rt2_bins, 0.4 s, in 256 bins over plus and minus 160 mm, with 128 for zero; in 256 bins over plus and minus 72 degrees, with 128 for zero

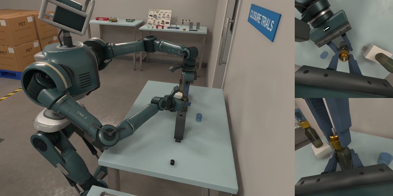R 571 174 903, 56 77 -30, 81 -58 0, 39. L 567 168 967, 0 1 -100, -20 98 1, 29. Base. Camera 607 -837 1456, -21 86 -47, 97 25 2

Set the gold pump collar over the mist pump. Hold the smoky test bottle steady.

0 128 128 128 128 128 128 182 128 129 128 128 128 44 205 128 128 128
